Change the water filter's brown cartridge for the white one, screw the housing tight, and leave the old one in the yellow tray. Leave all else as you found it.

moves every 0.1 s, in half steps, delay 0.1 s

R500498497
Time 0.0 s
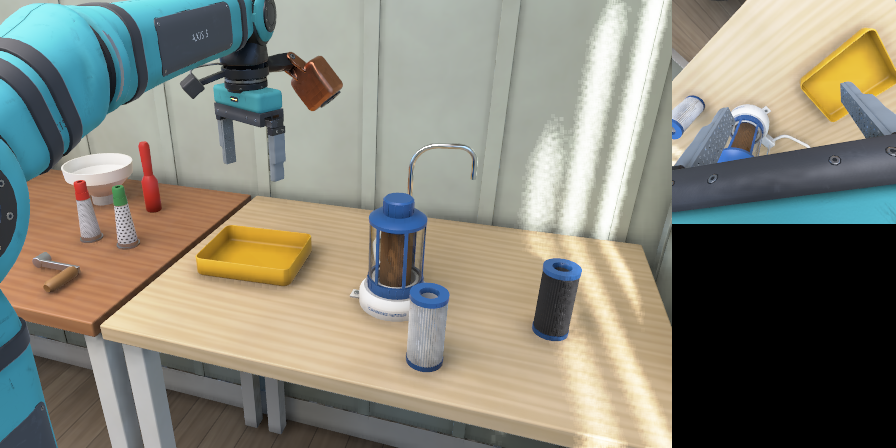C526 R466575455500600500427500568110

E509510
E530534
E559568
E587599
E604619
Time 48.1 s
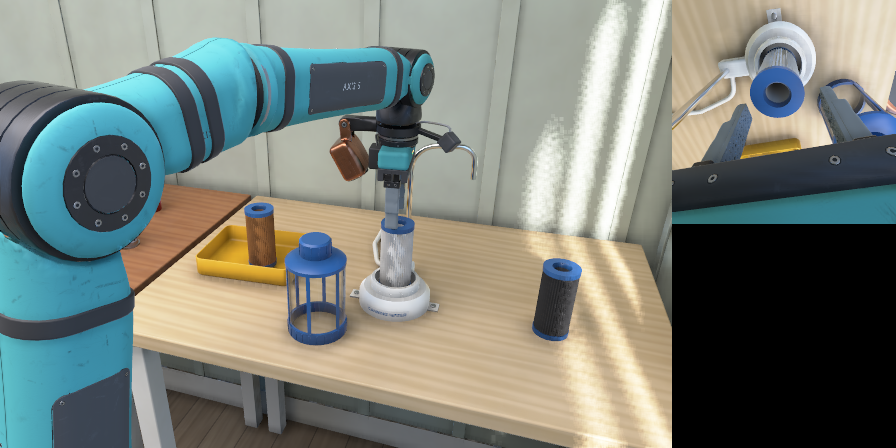C526 R524597459500600500478500402072

R389484437500488500500
R386492434500488500500
R387496434500488500500
R402498440500488500500
R421498452500490502500
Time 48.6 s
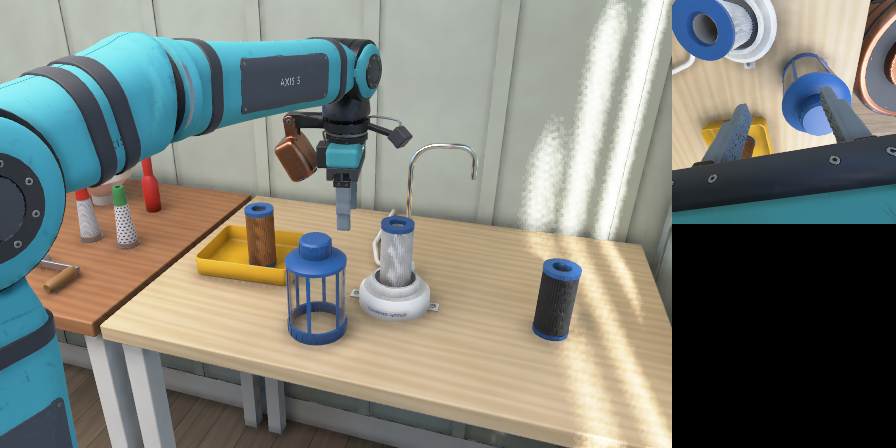C526 R502594447501600500486500401072

R450498470
hold
hold
hold
R498502498
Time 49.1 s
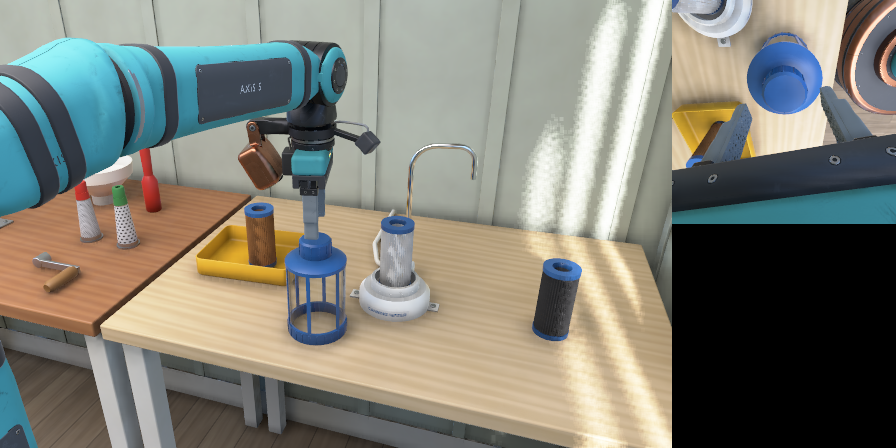C526 R492594441500600500491500400072

R498524496
R498550496
R498560496
R500552498
R500532498
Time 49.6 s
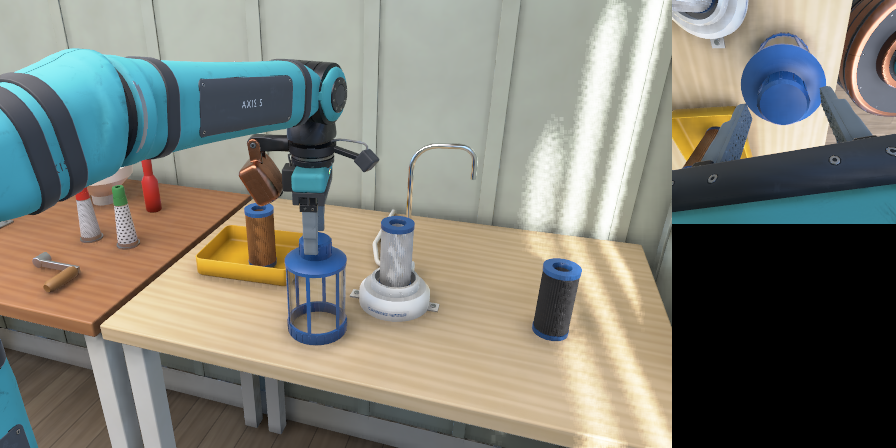C526 R491601441500600500491500400072

hold
hold
hold
hold
R498498498500500500460
R498498498500500500460
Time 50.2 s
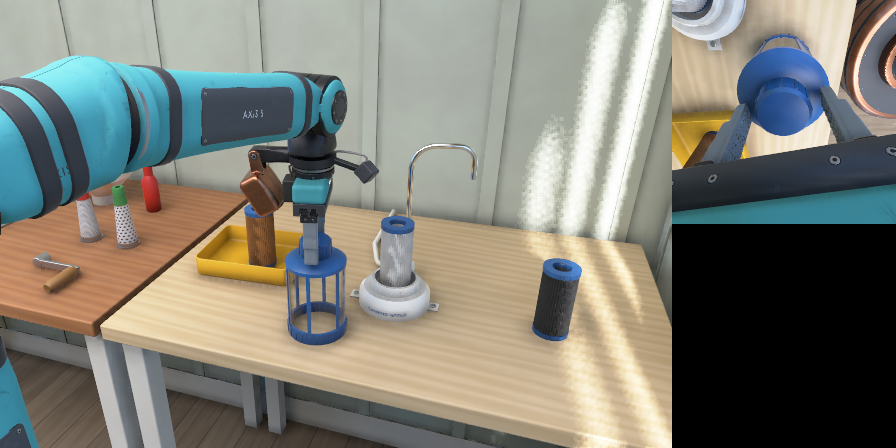C526 R491604441500600500491500400072

R500498498500500500460
R500498498500500500460
R500498498500500500490
R500498498500500500490
R500484498500498498490
R500456498500496498500
R500420498500490500500
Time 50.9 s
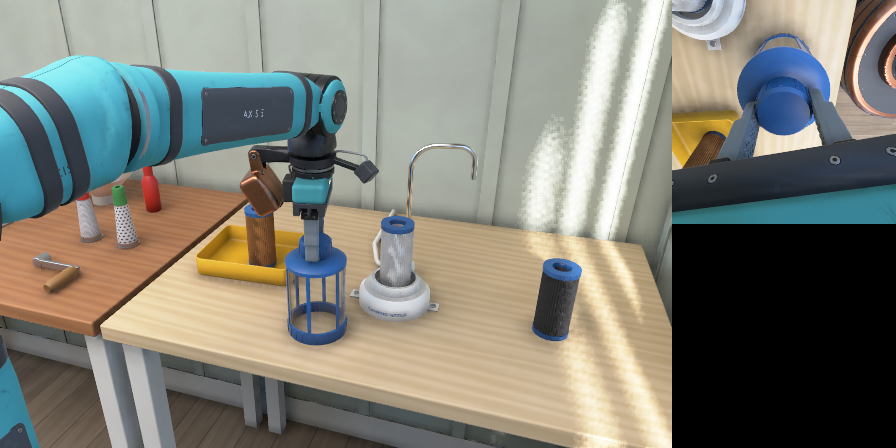C526 R491604441500600500491500400051

R502386500500484500500
R508364503500478500500
R516354507500476500500
R530358514500474500500
R545366525500474500500
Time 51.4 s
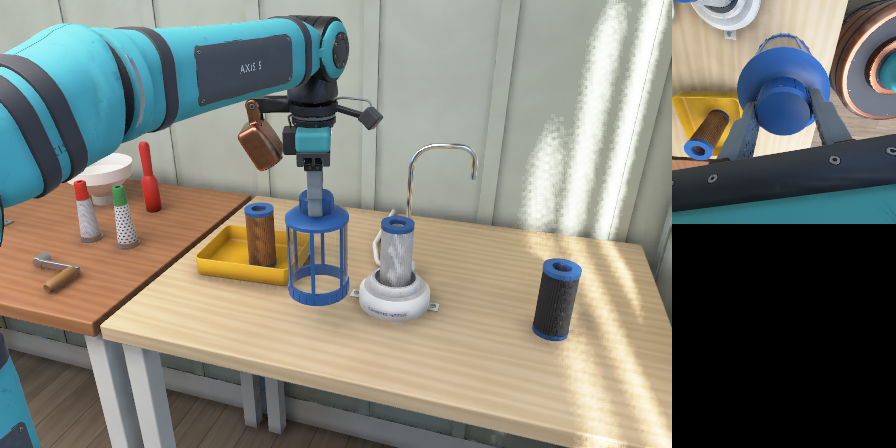C526 R492583442500600500502500400051

R566390536500476500500
R586420547500476500500
R603454557500476500500
R617478565500476498500
R616490563500478498500
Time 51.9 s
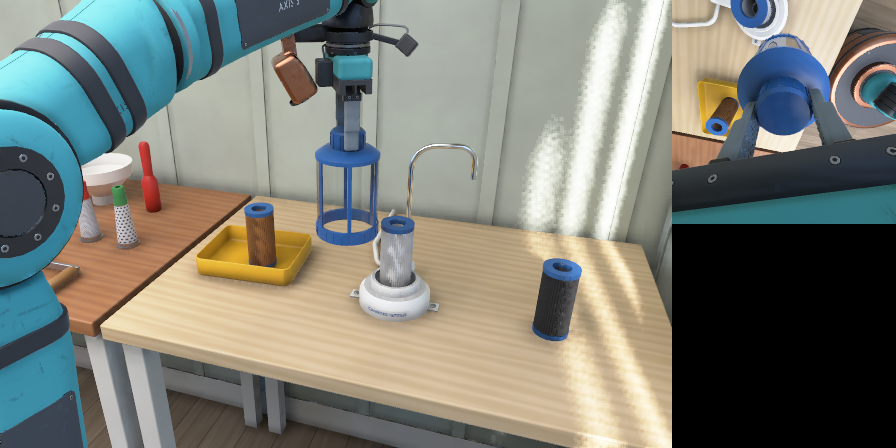C526 R506562450499600500520500402051

R604496556500480498500
R576496540501484498500
R543498522
hold
hold
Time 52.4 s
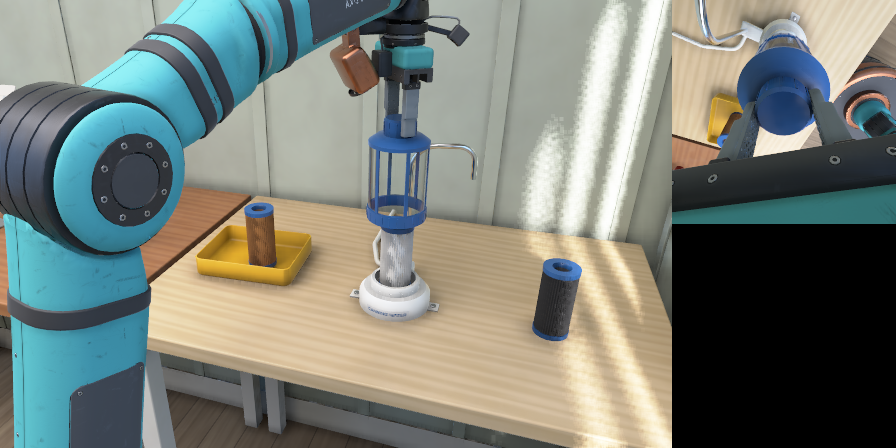C526 R526561461500600500533500406051

hold
hold
hold
R499522497
R499550497
R499582497
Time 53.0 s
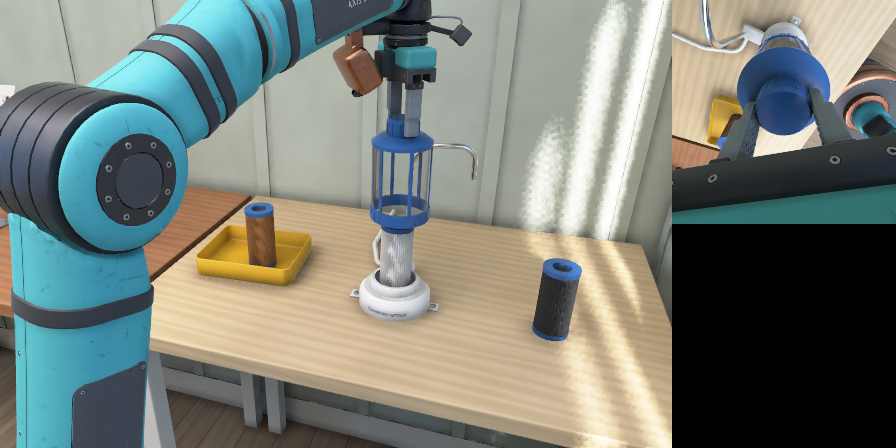C526 R526561461500600500534500406051

R499600497
R499606497
R499602497
R499586497
R499566497
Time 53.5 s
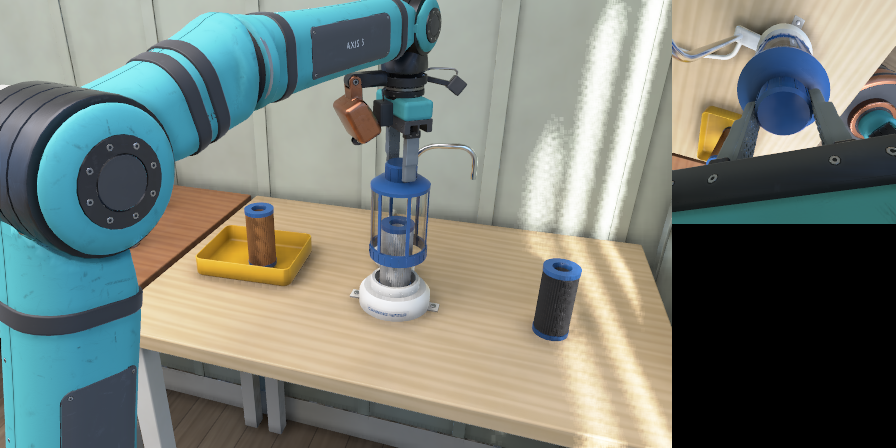C526 R526582461500600500534500406051

R499546497
R499530497
hold
R499504497
hold
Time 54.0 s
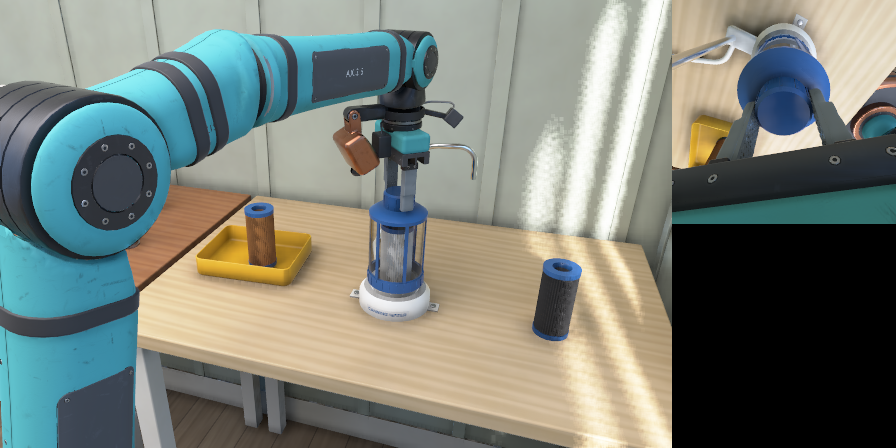C526 R526592461500600500534500406052

hold
R501500498500546500500
R501500498500592500500
R501502498500628500500
R500502498500638500500
R500502498502642500500
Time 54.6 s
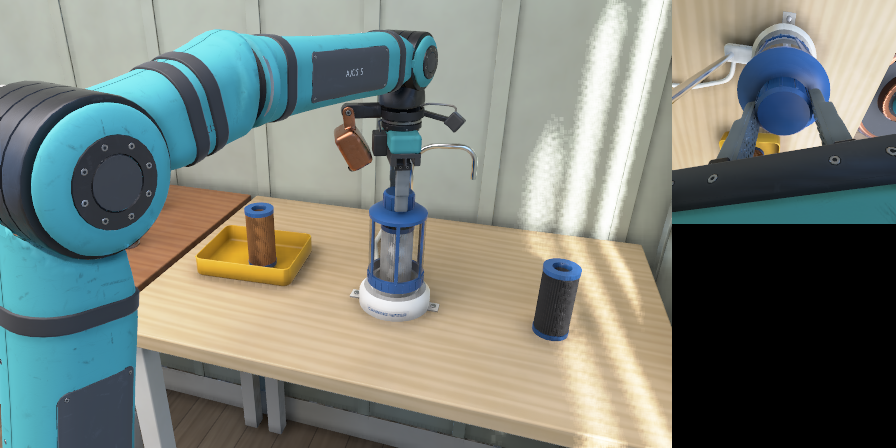C526 R526592461500600500495500400051

R501502498502644500500
R501502497502644499500
R500502497502644499500
R500502497501644498500
R499502497501644498500
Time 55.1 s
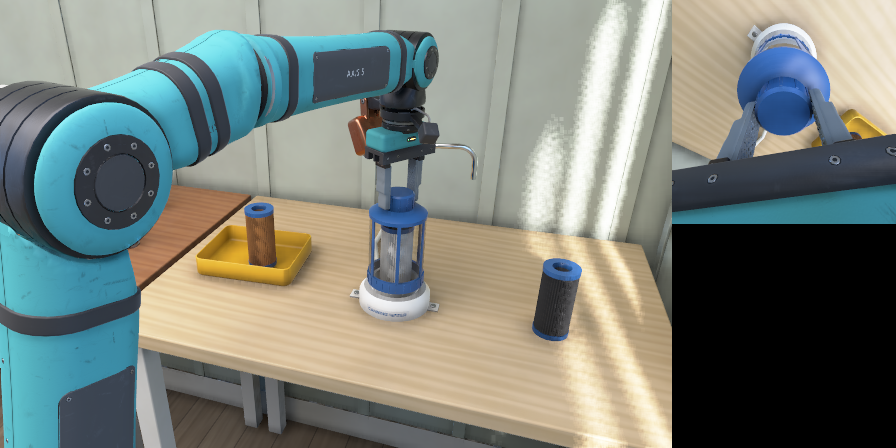C526 R526593461500600500412500452051

R499502496501644498500
R498502496500644498500
R500502496500644498500
R499502496499644498500
R498502497500644500500
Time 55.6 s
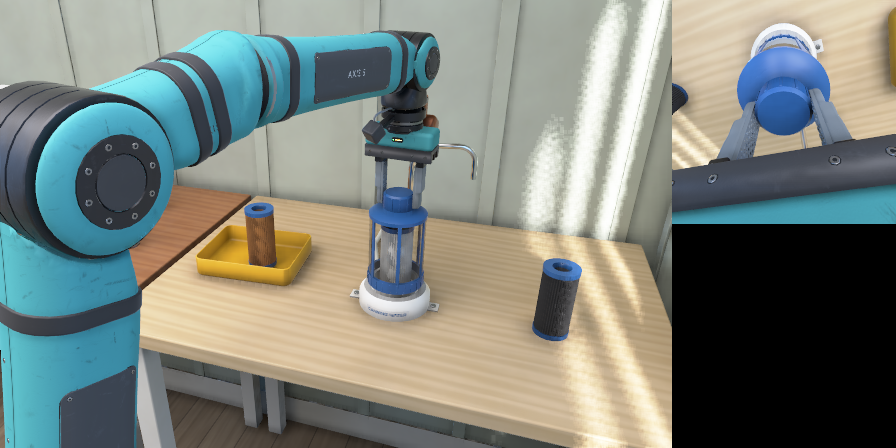C526 R526593461500600500413500550051

R497502497500644500500
R498502496500644500500
R497502497500642500500
R497502497500642500500
R498502498500644500500
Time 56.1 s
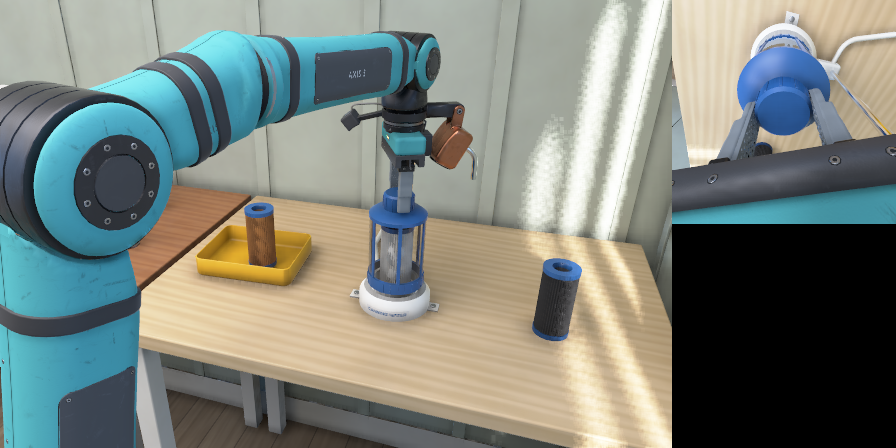C526 R526593461500600500498500600051

R498502498500644500500
R497502499500644500500
R497502499500644500500
R497502500500636500500
R498502499500598500500
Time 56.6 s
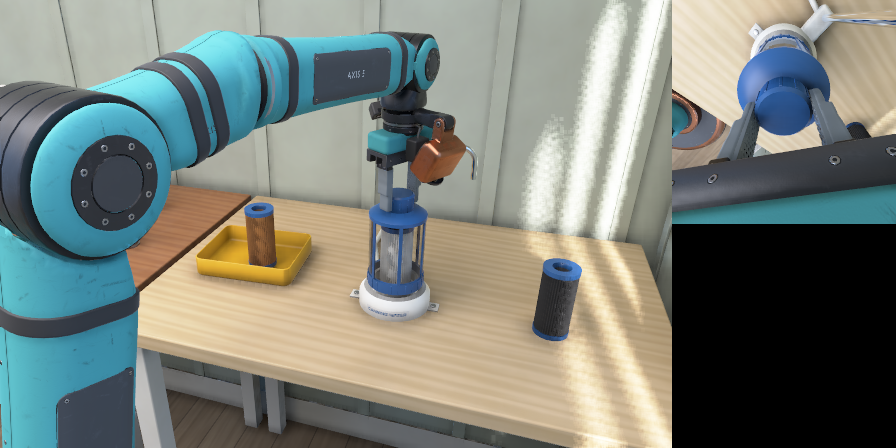C526 R526593461500600501584500554051

R498502499500554500500
hold
hold
hold
hold
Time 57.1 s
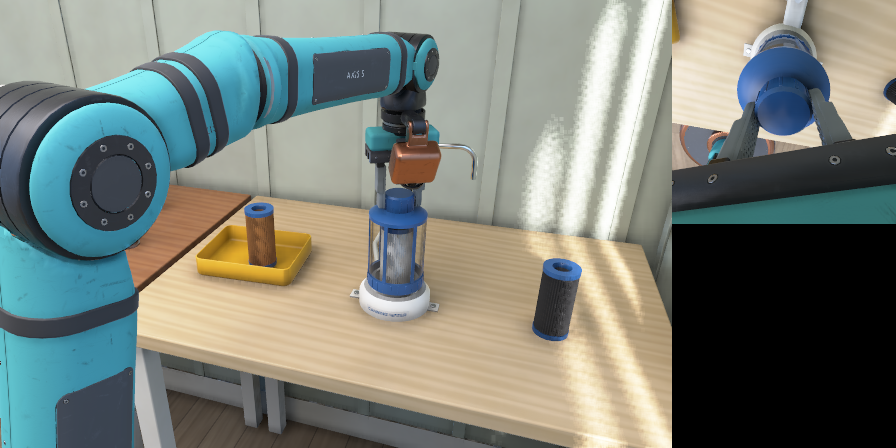C526 R526593461500600501599500514051

R498496498500500500500
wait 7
R498500498500458500512
R498502500498414500500
R500502500498378500500
R500500500500366500500
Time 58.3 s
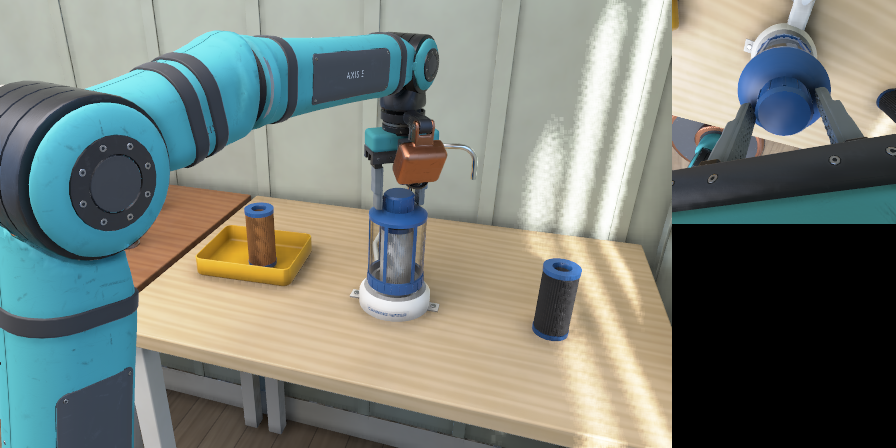C526 R526593461500600500595500532063

R501498498500364500500
R500498497500364500500
R499498498500364500500
R499498498500362500500
R498498499500362500500
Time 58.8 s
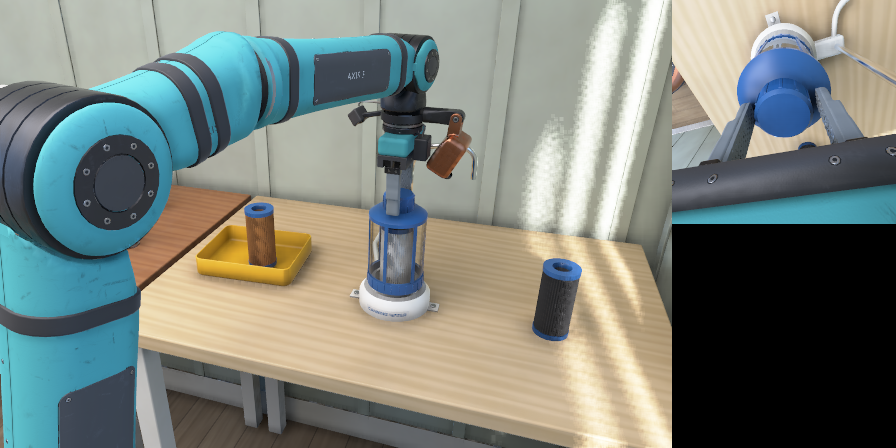C526 R526594461500600500527500596063

R498496498502362500500
R498496498502362500500
R499496497502364501500
R499498497500364500500
R500498497500364500500
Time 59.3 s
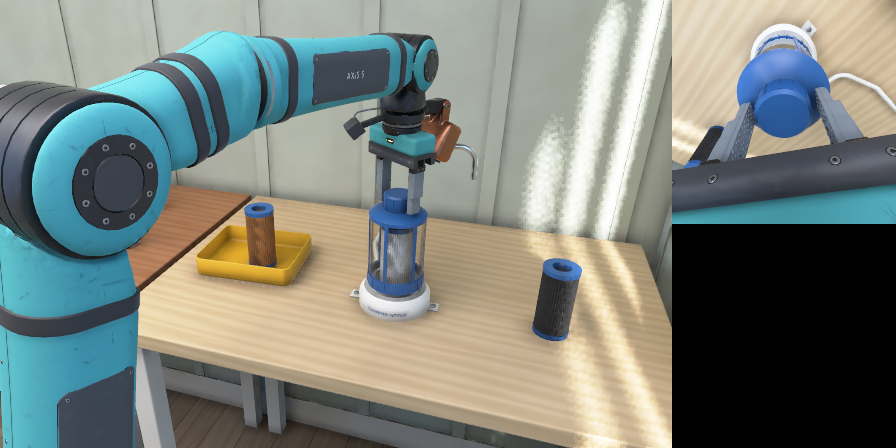C526 R526594461500600500434500575063

R500498497500362500500
R501498497500362500500
R499498498500362500500
R500496498500364500500
R498496498500364500500
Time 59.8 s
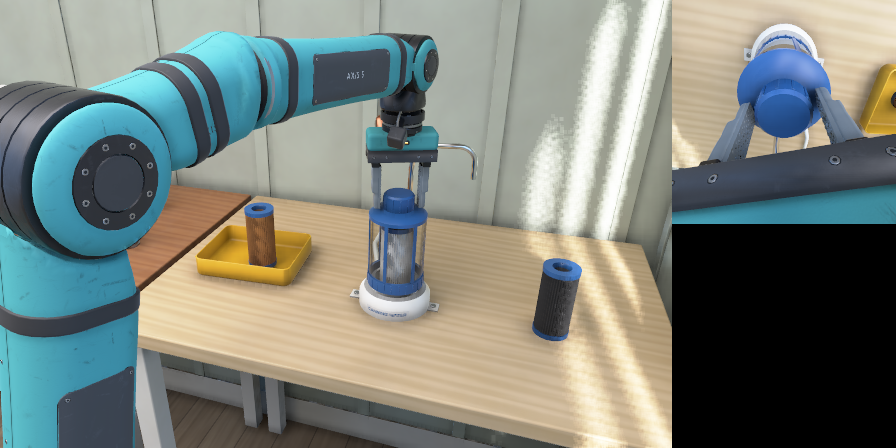C526 R526594461500600500401500487063

R499496497500362500500
R499498497500362500500
R501498499500362500500
R500498500498364501500
R499496498498370501500
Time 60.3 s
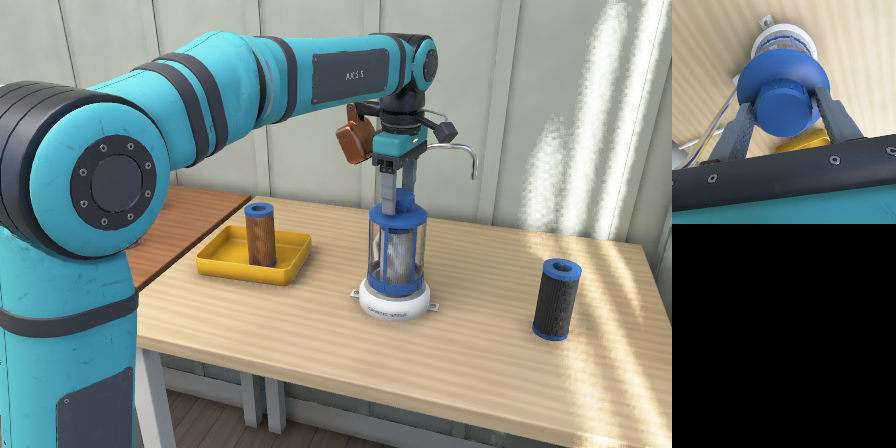C526 R526594461500600500457500410063

R500498498500406500500
hold
R498498498500482500500
hold
hold
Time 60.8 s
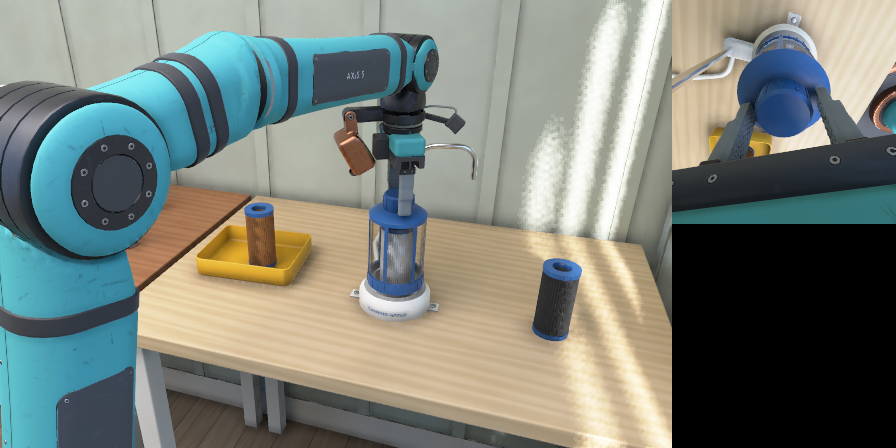C526 R526594461500600500516500401063

hold
R500496498500500500460
R500496498500500500460
R500498498500500500460
R500498498500500500490
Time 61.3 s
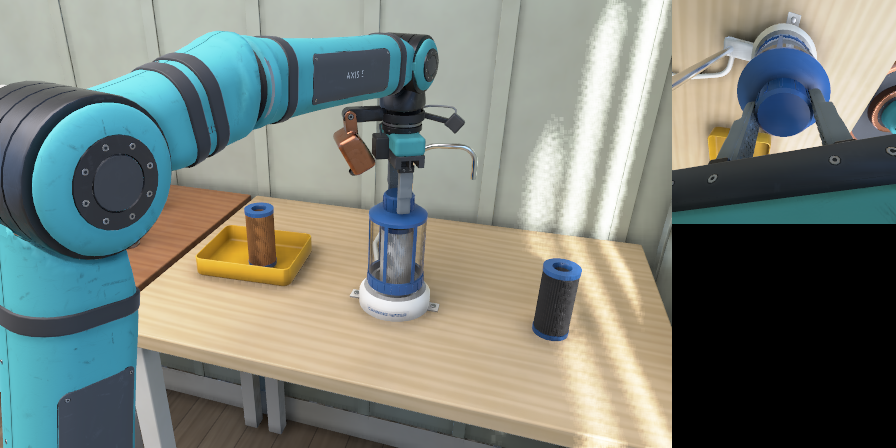C526 R526594461500600500516500401051

R500498498500524500490
R500496498500568500490
R500496498500608500500
R500496498500632500500
R500496498500640500500
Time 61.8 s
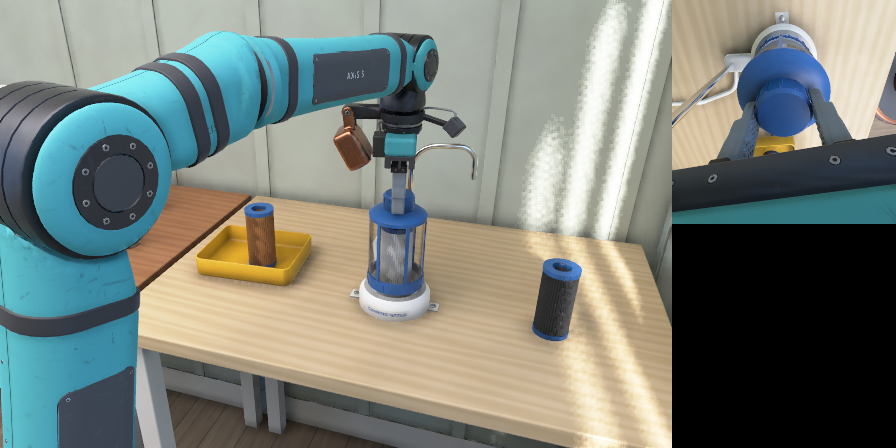C526 R526594461500600500477500403051

R499496498500642500500
R501496497500642500500
R500496497500642500500
R500496497500642500500
R499498497500644500500
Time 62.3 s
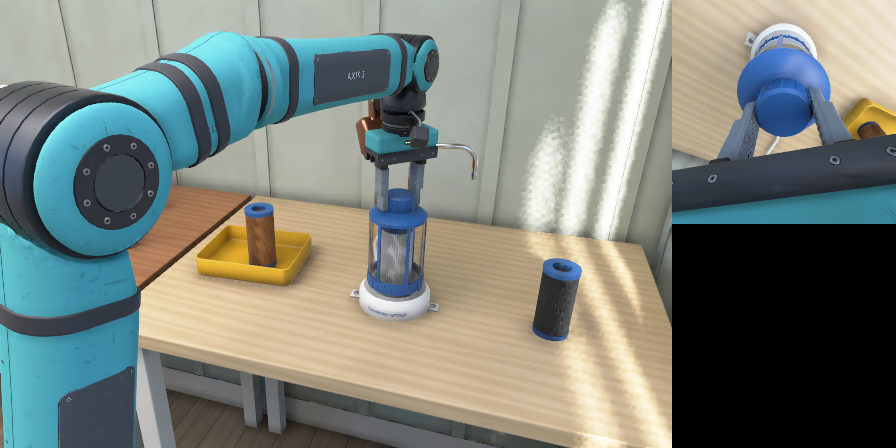C526 R526594461500600500405500468051

R498498498500644500500
R500498498500642500500
R499498496500642500500
R498498496500642500500
R499498498500642500500
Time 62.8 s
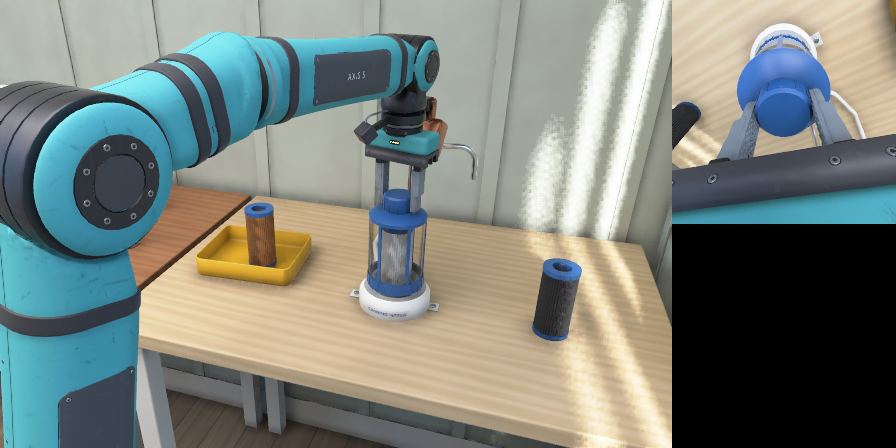C526 R526594461500600500424500565051

R500498497500642500500
R499498497500642500500
R499498497500642500500
R498498498500642500500
R498498498500644500500
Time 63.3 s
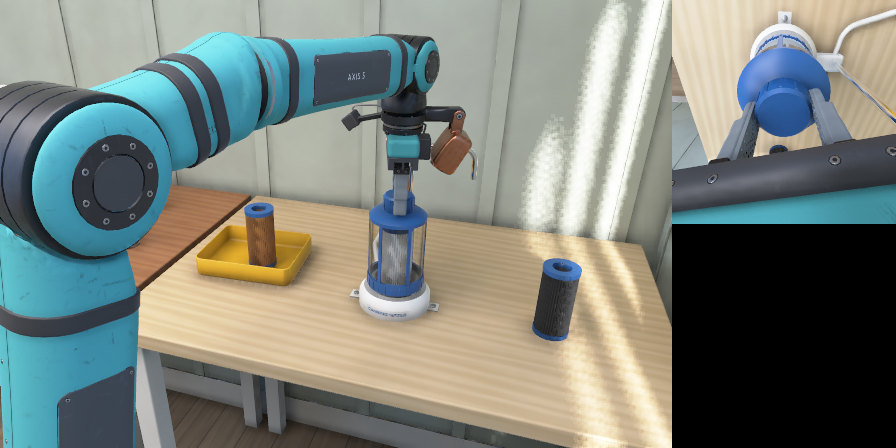C526 R526594461500600500516500599051

R499498498500644500500
R499498498500642500500
R499498498500642500500
R498498499500642500500
R498498499500618500500
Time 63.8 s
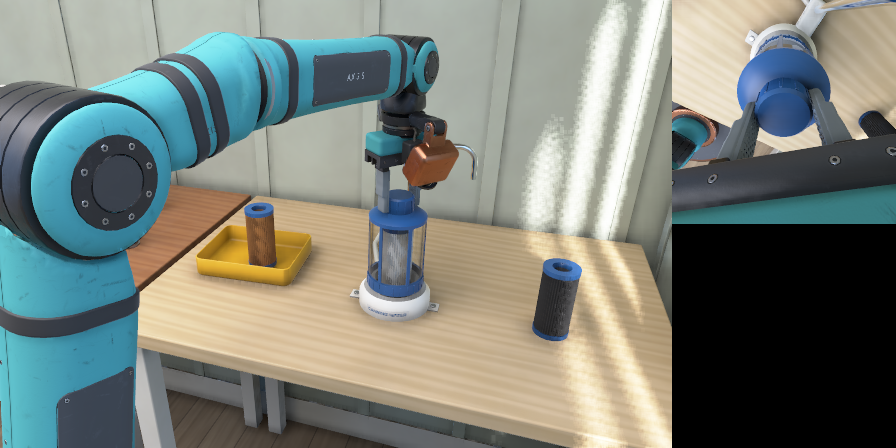C526 R526594461500600500593500538051

R499498498500574500500
R500496498500534500500
hold
hold
hold
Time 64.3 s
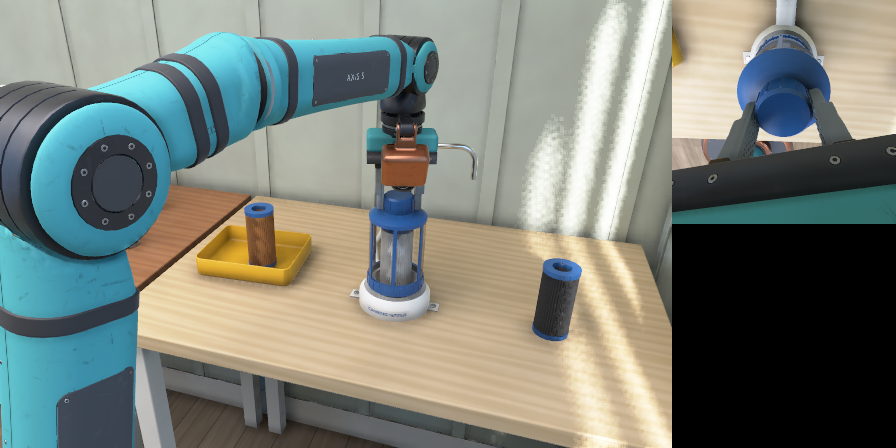C526 R526594461500600500600500496051

R500496498500456500512
R500496498500410500500
R498498498500374500500
R498498498500362500500
R498498499500358500500
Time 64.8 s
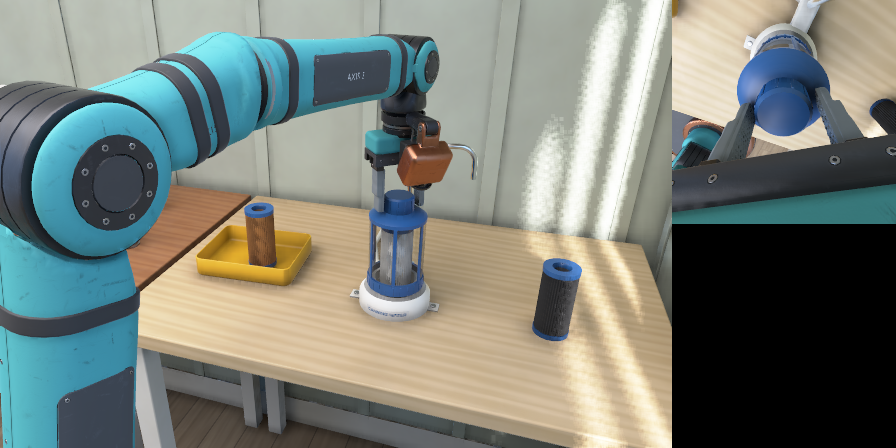C526 R526594461500600500590500543063

R498498499500358500500
R499498499500358500500
R499498498500358500500
R499498498500358500500
R500498498502356500500
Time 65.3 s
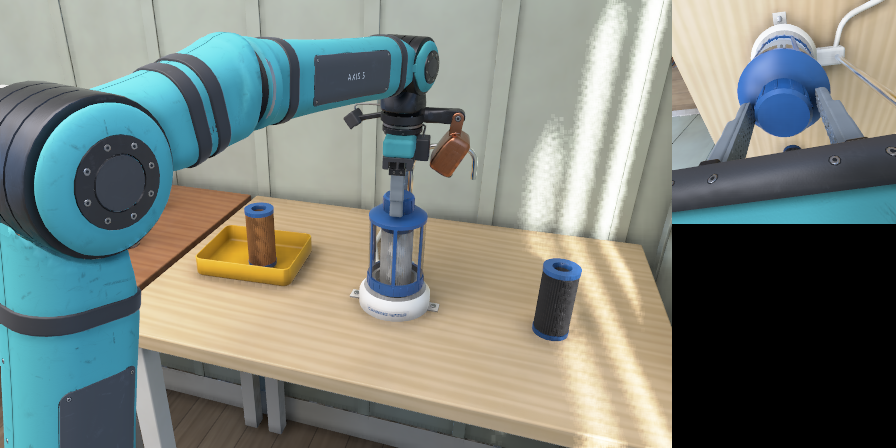C526 R526594461500600500510500599063

R500498498502356500500
R499496496502358500500
R499498497500358500500
R500498497500358500500
R500498497500358500500
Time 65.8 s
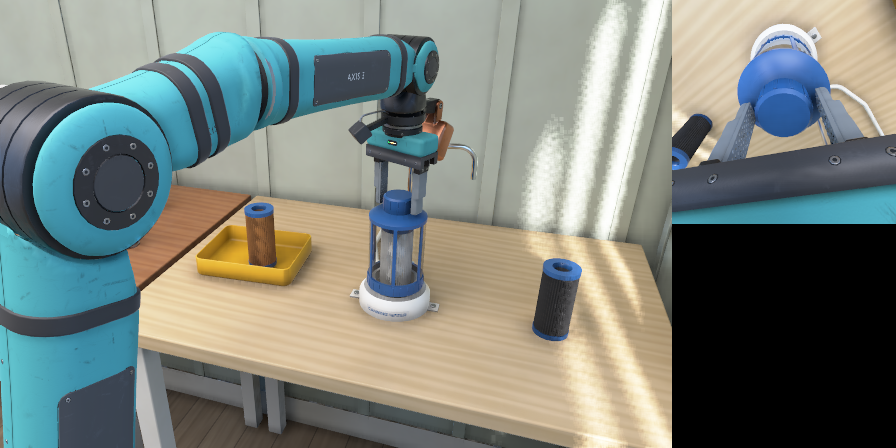C526 R526594461500600500420500560063

R501498497500358500500
R499496498500358500500
R500496498500358500500
R498498498500358500500
R499498498500358500500
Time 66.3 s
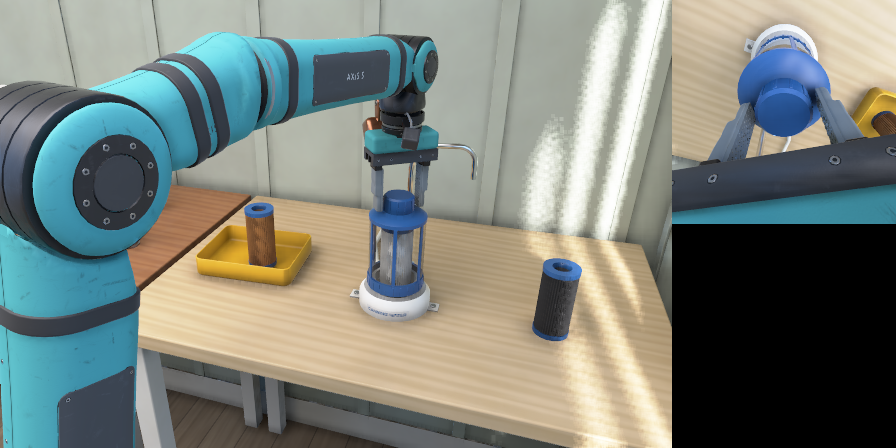C526 R526594461500600500407500463063

R499498497500356500500
R501496498500356503500
R500498497500358503500
R499498498500366500500
R498498499500404500500
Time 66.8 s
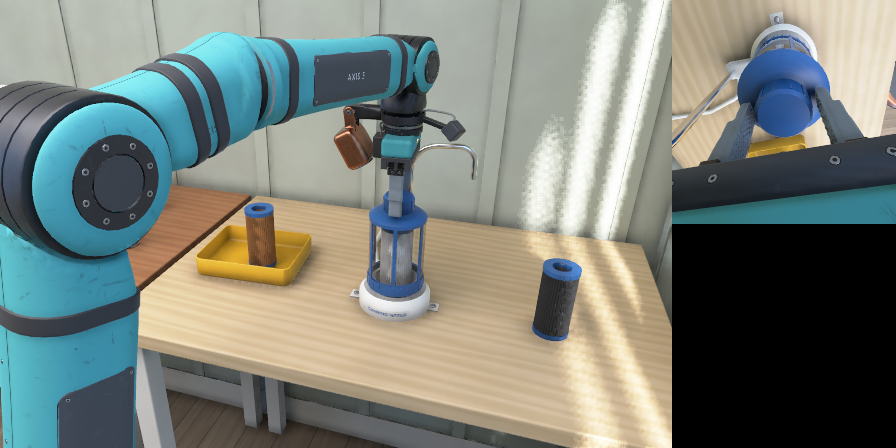C526 R526594461500600500483500401063

R498496498500446500500
hold
R500498498
hold
hold
R500498498500500500460
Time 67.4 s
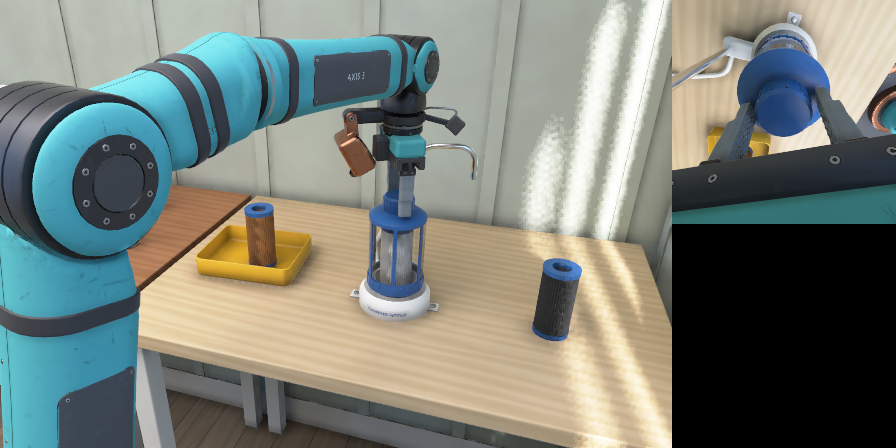C526 R526594461500600500516500401063

R500498498500500500460
R498498498500500500460
R498498498500500500490
R498498498500526500490
R498498498500568500490
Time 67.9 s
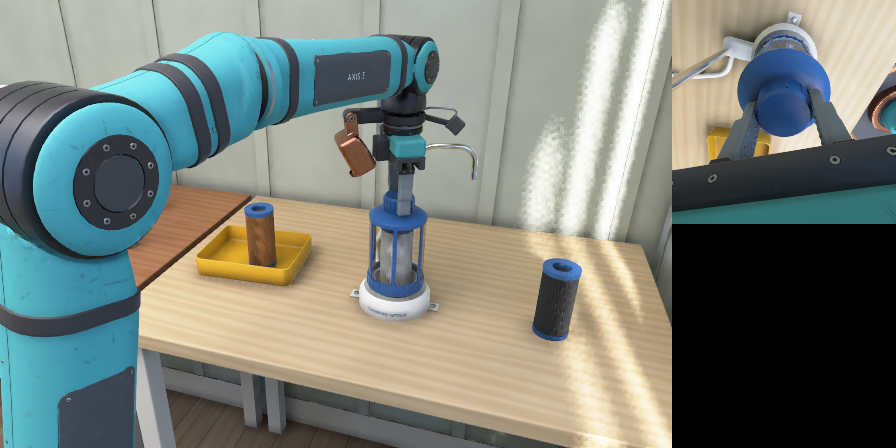C526 R526594461500600500516500401051

R498498498500610500500
R500498498500632500500
R500498498500640500500
R499498498500642500500
R499498498500642500500
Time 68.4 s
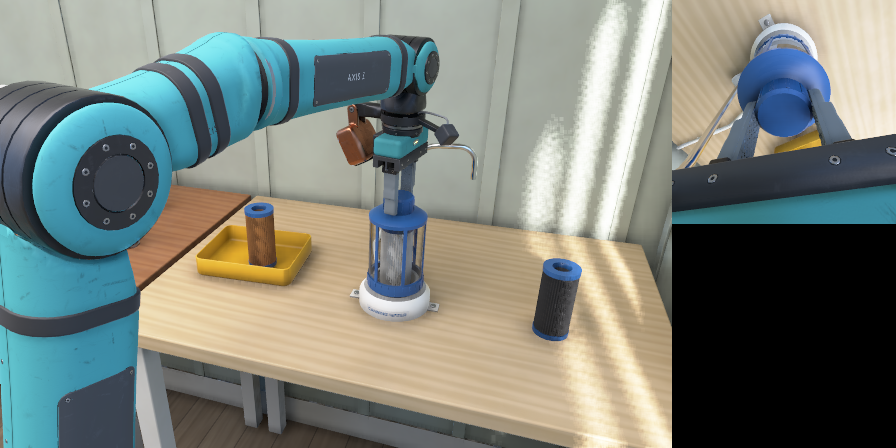C526 R526594461500600500440500420051

R499498499500642500500
R500498497500642500500
R499498497500642500500
R498498498500642500500
R500498498500642500500
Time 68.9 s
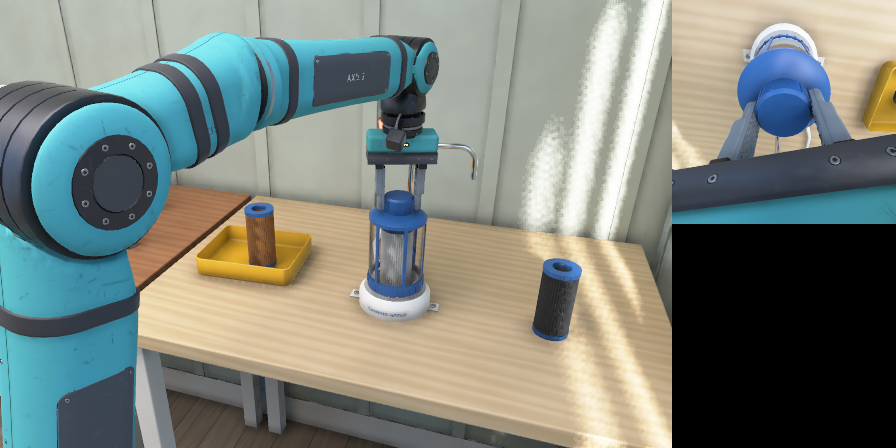C526 R526594461500600500400500509051

R500498498500642500500
R499498498500642500500
R499498498500642500500
R499498499500642500500
R499498497500644500500
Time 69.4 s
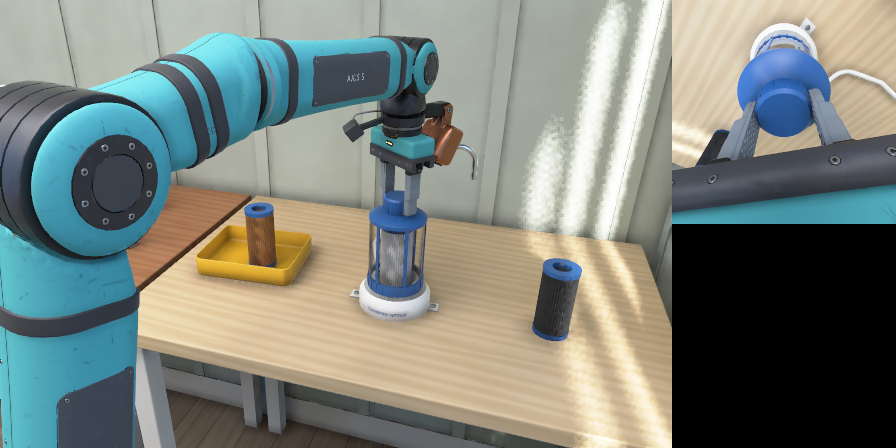C526 R526595461500600500456500590051

R499498497500644500500
R500498498500642500500
R500498498500642500500
R499498498500642500500
R499498498500642500500
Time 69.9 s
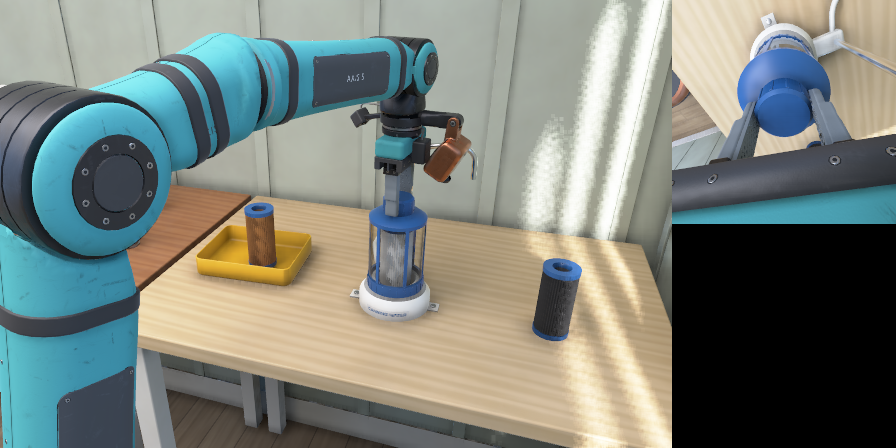C526 R526595461500600500554500584051

R499498498500642500500
R500498497500642500500
R499498497500618500500
R499498498500576500500
hold
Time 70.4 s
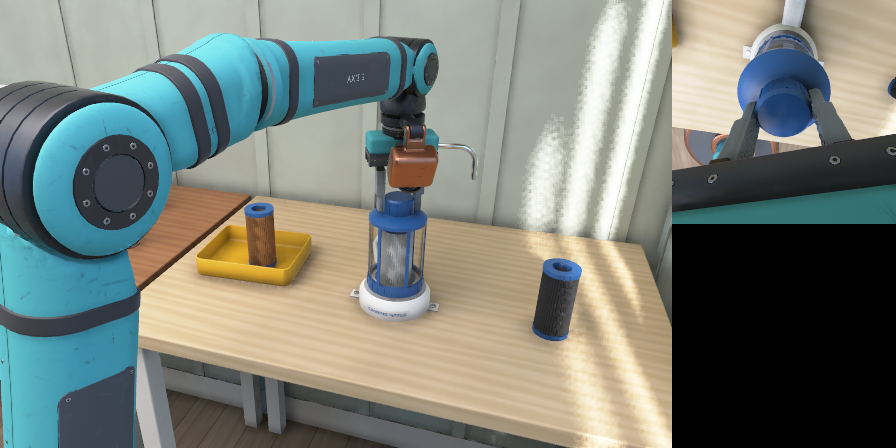C526 R526595461500600500600500504051

hold
hold
hold
R500498498500454500513
R500498498500408500500
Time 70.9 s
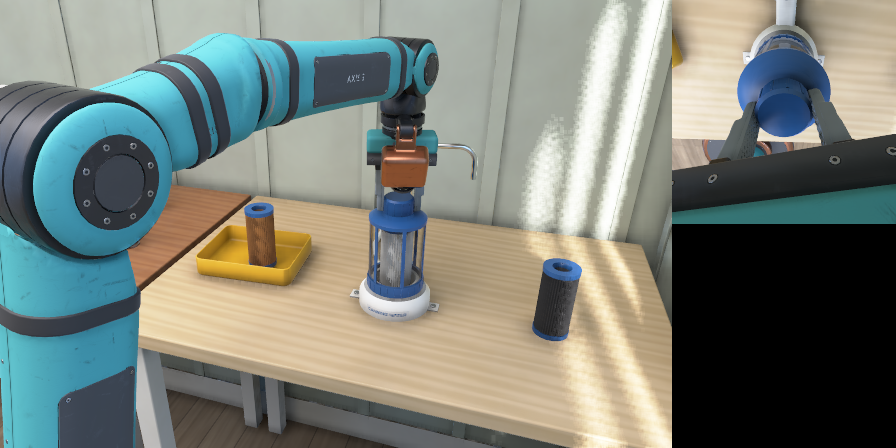C526 R526595461500600500600500496051

R500498498500372500500
R498498498500360500500
R499498497500356500500
R499498497500356500500
R500498497500356500500
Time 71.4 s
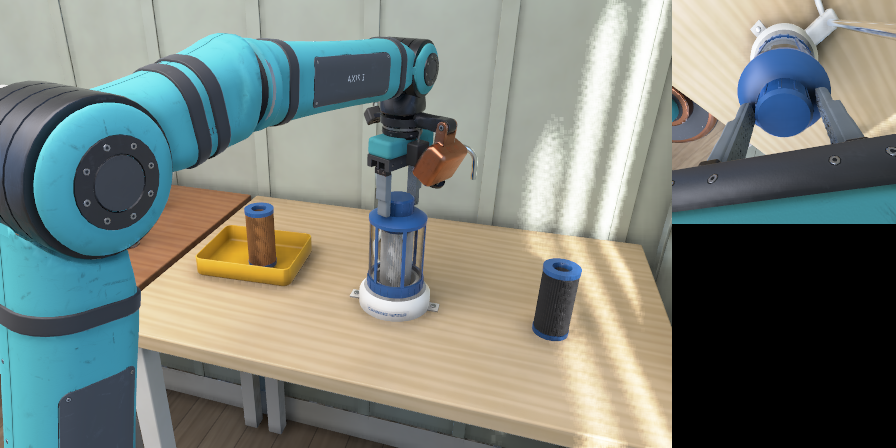C526 R526595461500600500565500576064

R499498498500356500500
R499496498502356499500
R500496498502356500500
R500496498502356500500
R499498498500356500500
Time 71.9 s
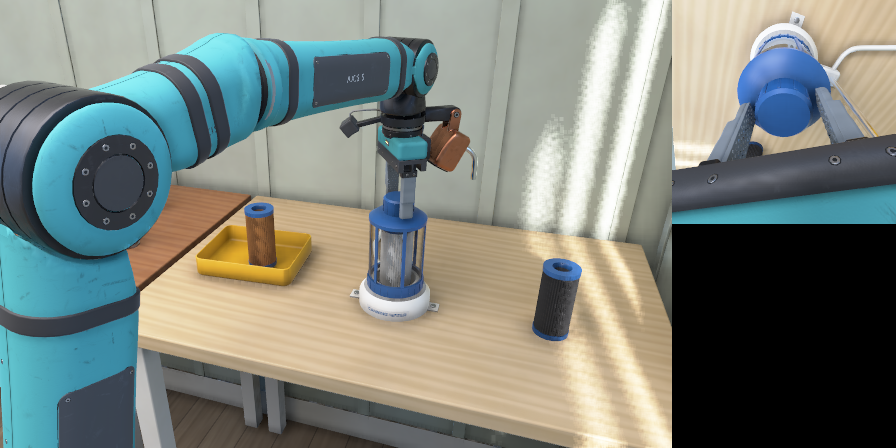C526 R526595461500600500467500594064

R499498497500356500500
R498498499500354500500
R499498498500354500500
R499498498500356500500
R499498498500356500500
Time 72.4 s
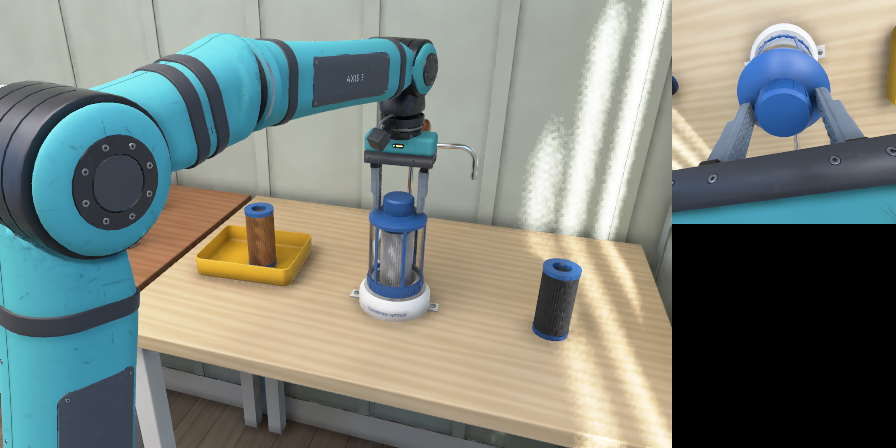C526 R526595461500600500402500519064

R500496498500356500500
R500496498500356502500
R499498497499356502500
R499498497500356500500
R500498497500364500500
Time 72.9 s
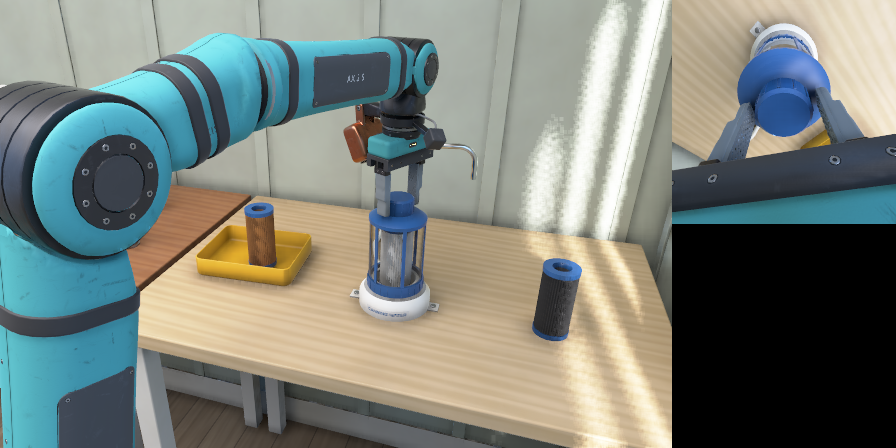C526 R526595461500600500433500425064

R500496497500402500500
R499498498500446500500
hold
hold
hold
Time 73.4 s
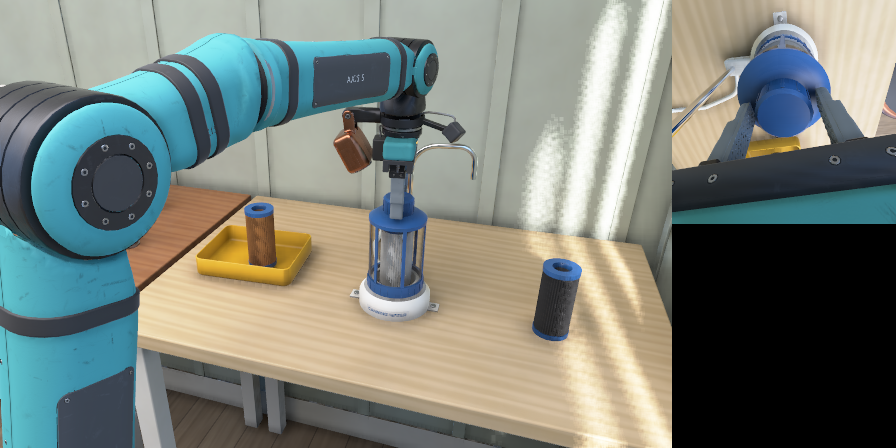C526 R526595461500600500481500402064

hold
R500496498500500500492
hold
hold
R500498498500500500492
hold
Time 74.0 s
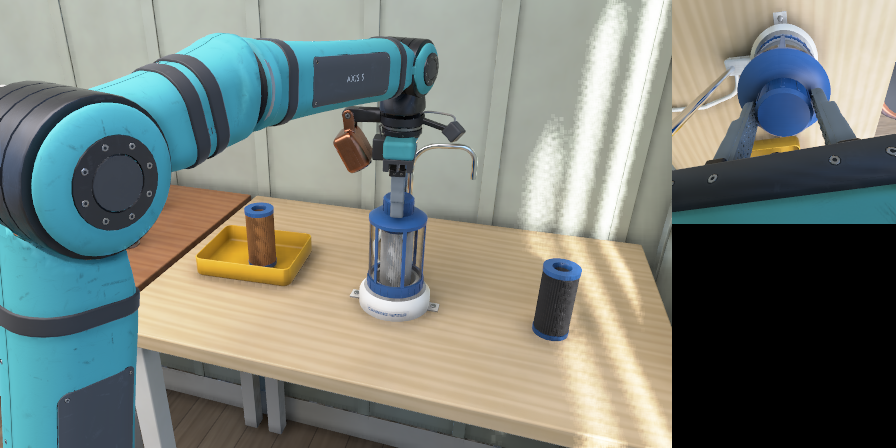C526 R526595461500600500481500402052

R500498498500500500492
hold
hold
R500498498500522500500
R500498498500562500500
R500498498500600500500
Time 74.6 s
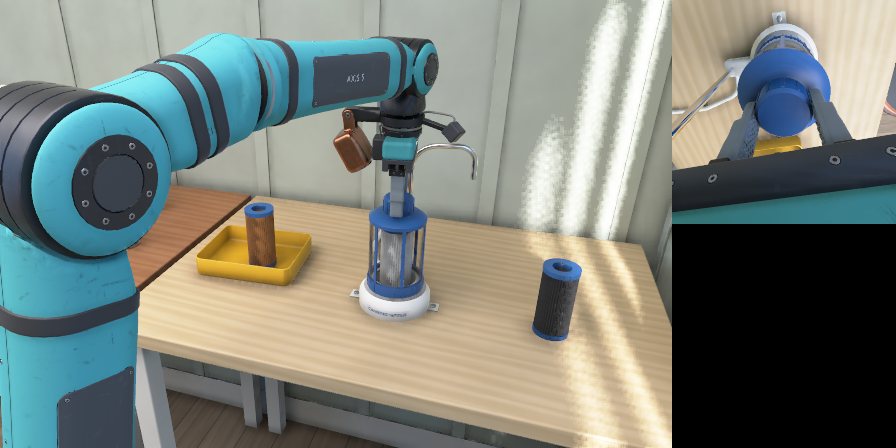C526 R526595461500600500475500403051

R499498498500622500500
R499498498500630500500
R500498497500632500500
R500498497500632500500
R499498497500632500500
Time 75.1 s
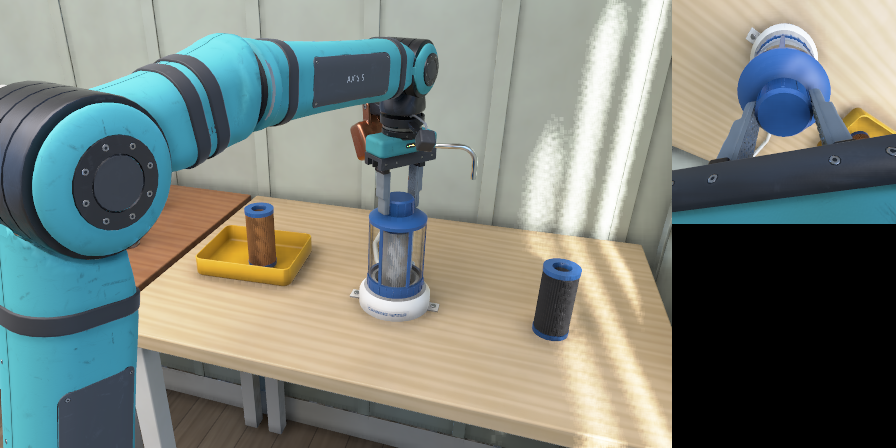C526 R526595461500600500415500448051

R499498497500632500500
R498498498500632500500
R500498498500632500500
R500498498500630500500
R499498498500630500500
